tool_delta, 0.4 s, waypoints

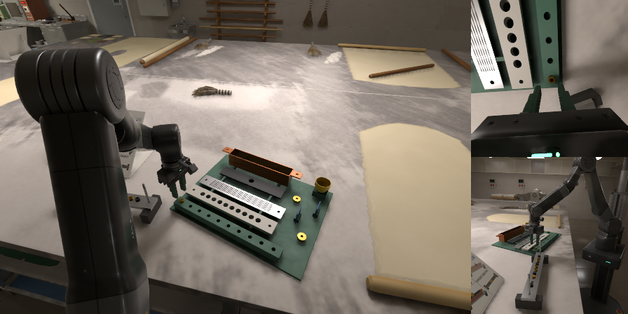R -200 595 579, 0 100 0, -51 0 -86, 32. Base. Camera 677, 0 61 79, 100 0 0

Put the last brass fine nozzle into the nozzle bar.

R509505503500500502500 B500500500
